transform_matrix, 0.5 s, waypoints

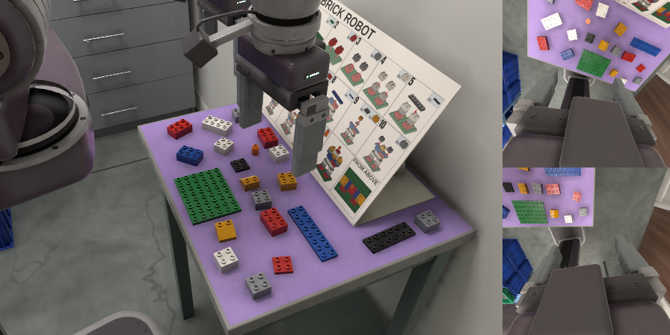R 307 -277 316, 0 0 -100, 0 -100 0, 94. L 414 8 264, 0 0 -100, 0 -100 0, 94. Base. Camera 40 -610 649, 43 61 -67, 83 -56 2
right matrix: 1.000 0.000 -0.002 0.307 0.000 -1.000 0.001 -0.277 -0.002 -0.001 -1.000 0.316; gripper: 0.094
left matrix: 1.000 0.000 -0.002 0.414 0.000 -1.000 0.001 0.008 -0.002 -0.001 -1.000 0.264; gripper: 0.094
base: 0.000 0.000 0.000

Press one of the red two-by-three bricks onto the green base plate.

right matrix: 1.000 0.000 -0.002 0.307 0.000 -1.000 0.001 -0.278 -0.002 -0.001 -1.000 0.206
left matrix: 1.000 0.000 -0.002 0.414 0.000 -1.000 0.001 0.007 -0.002 -0.001 -1.000 0.154
